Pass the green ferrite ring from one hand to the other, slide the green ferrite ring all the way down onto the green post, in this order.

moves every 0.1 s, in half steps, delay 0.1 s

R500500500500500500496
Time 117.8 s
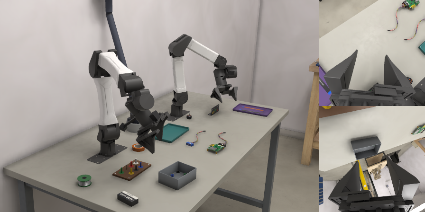C518 R504649590562579503541465584075 L594649738518575437402510483075

R507502497499502504500 L500500498502502498500
R516506493500502508489 L501500496503506497496
R533514491499506516500 L501502494505512495500
R550524486496512526487 L500502492508518492500
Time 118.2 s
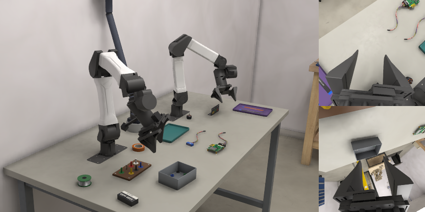C518 R505650589558581503543466583060 L594649738518576437402510485071

R568530490491516531500 L498502489510522490500
R581534493487518532487 L496502489511522488500
R590536501483520529500 L496504489511522488500
R592538510480522524496 L498504489511522488500
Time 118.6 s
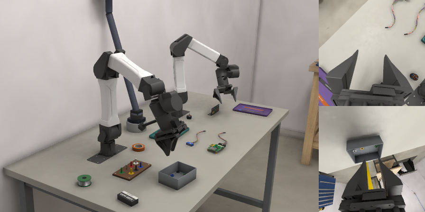C518 R518656588540592493558481580034 L593649736514578439402518500071

R579534513482518519500 L498504489511524488500
R561528513485512511500 L500502490509524488500
R537518508491506504500 L498504489509524488500
R522508503494504501500 L496504489508524490500
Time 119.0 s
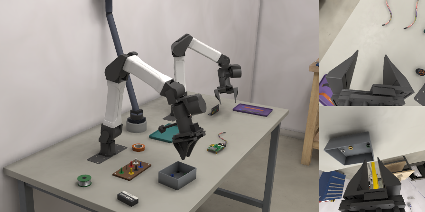C518 R530662591527594480567497574030 L592650733512581442404525515071

L498504491508520492500
L501502496506514493500
L502500498505508495500
hold
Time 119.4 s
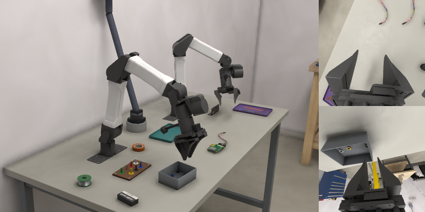C518 R531663591526594478568498573030 L591651732509582444408529527071

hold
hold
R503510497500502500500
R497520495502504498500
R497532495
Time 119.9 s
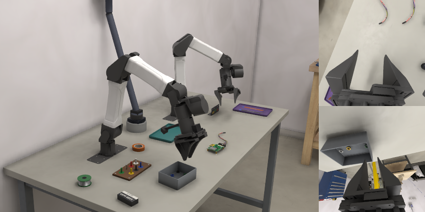C518 R531663591527594478568498573030 L591651732509583444409529528071

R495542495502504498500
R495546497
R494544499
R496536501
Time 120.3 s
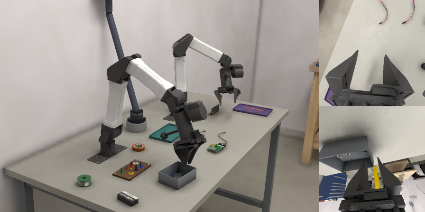C518 R531670590528594478569496572030 L591651732509583444409529528071

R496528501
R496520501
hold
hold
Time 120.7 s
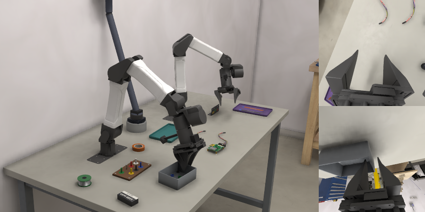C518 R530673590528593478569496572030 L591651732509583444409529528071

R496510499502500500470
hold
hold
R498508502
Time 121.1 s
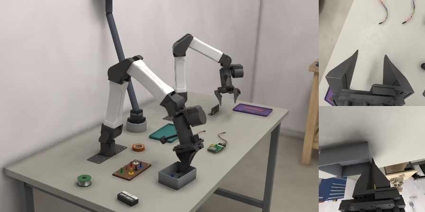C518 R530673590528593478569496572002 L591651732509583444409529528071

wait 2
R500502508500500500500 L503500497502506498500
R502498519498500500500 L504498493505510495500
R503496535498500500500 L505498487506518491500
R501496551 L508498481508524490500
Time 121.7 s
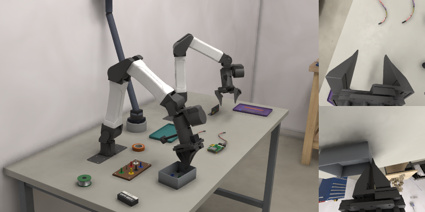C518 R531673592528593478569497572002 L591650731509583445410531532071

R500498567498498502500 L509498477511528488500
R496498577 L507498475511530486495
R495498587 L507498475511530486500
R494498593497502503500 L507498475511530488500
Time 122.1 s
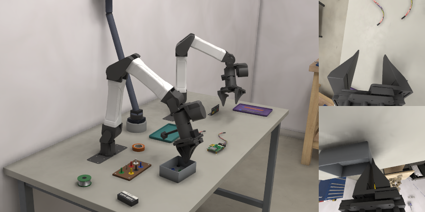C518 R531673605528593477568497573002 L592650726506586449421535550066

R495498597 L507498475511532488500
R495498599 L507498475509532488493
R496500595497502503500 L506500473509532486500
R500500594495502503500 L506500471509530486500
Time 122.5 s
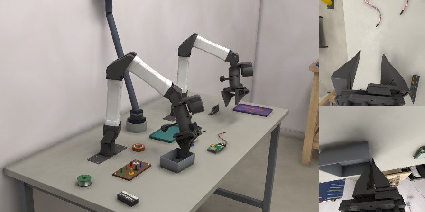C518 R531673624527593476569499573002 L594650722504588453436538567059

R501500590 L506500471509530486500
R502500584495500503500 L506498471509530488500
R501500572 L504498470509532488500
R499500559 L504498472509530488500
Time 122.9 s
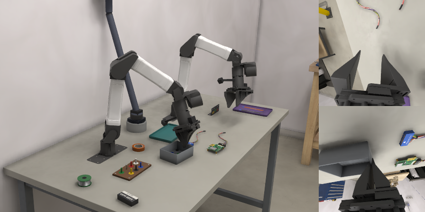C518 R531673641526593474569501572002 L594649716503590457454539580059

R499500541498500502500 L503500478506522491500
R500500527 L503500484506514493500
R499500514 L502500492503508497500
hold
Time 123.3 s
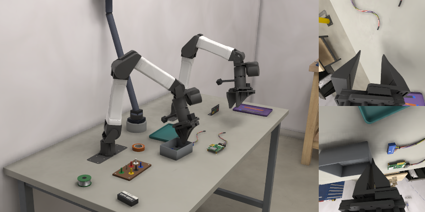C518 R531673648526593474569501572002 L595649712503592460468539586059

hold
hold
R500502502498500502526
hold
hold
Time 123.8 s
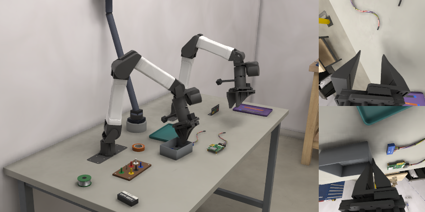C518 R531673648526593474569501572015 L595649712503592460468539587059

hold
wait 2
R502486500498500500500 L500502490502506498500
R504472499500500498500 L500500482503512497500
R507456497502502498500 L497500467505520495500
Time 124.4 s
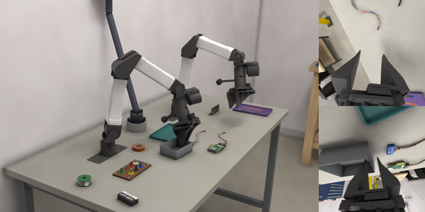C518 R531673648525593473569502572028 L595649711503592460469539587059

R505442497504502499500 L495498456506528493495
R501436488508506500500 L491500447506534493500
R494436478514508501500 L490502445506536491500
R490444469521512505500 L486504444508534492500
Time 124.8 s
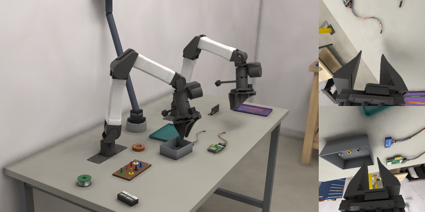C518 R531665647524594475570501571028 L593648703500593462486537592054

R487452464529516508500 L480504440508536492496
R484466462532518511500 L478504440506536491500
R483478464532518513500 L475506443506536491500
R487482466533520509500 L473506443506536491500
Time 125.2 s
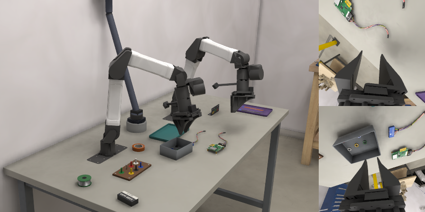C518 R528657641515598489578495563028 L590649692497594466510534594050

R493486468533522507500 L472508441506536489496
R495494468534522505500 L470508442506536489500
R497496469534522505500 L465508443506536491500
R497496469534522503500 L463508443504536491500
